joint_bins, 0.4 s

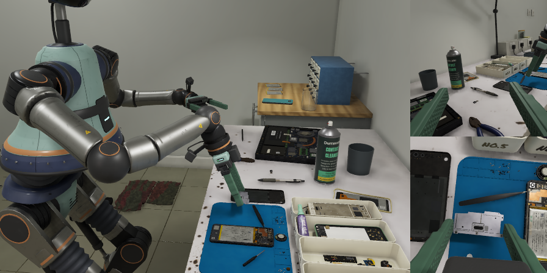R joints 64 31 -68 91 50 -84 55, 555 -144 57, 38 1 -93, -1 -100 -1, 65. L joints -22 48 18 109 -45 43 -83, 443 295 167, 71 -71 0, -71 -71 0, 80. Torso joints 269. Camera 588 -1067 563, -13 93 -35, 99 13 -1

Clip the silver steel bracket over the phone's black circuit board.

131 151 134 98 146 152 82 193 128 128 128 128 128 128 128 255 128
